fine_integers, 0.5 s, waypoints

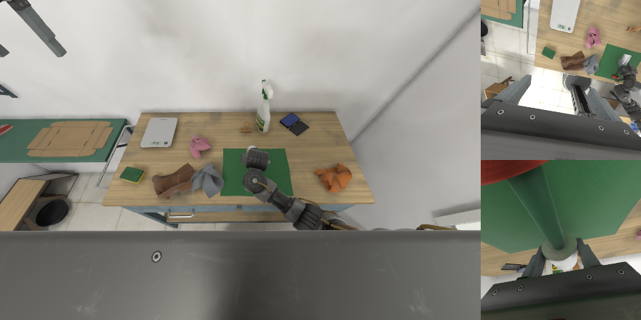R 535 -60 910, 58 -1 -82, -1 100 -2, 57. L 478 430 1414, 0 0 -100, 0 -100 0, 110. Base. Head 0 59. Camera 119 1 1575, 52 0 -86, 0 -100 0
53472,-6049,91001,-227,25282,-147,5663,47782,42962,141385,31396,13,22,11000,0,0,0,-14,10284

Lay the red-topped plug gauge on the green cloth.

53360,-5867,90951,-141,25272,-44,3294,47747,42896,141412,31402,8,32,11000,2,0,-3,-14,10281
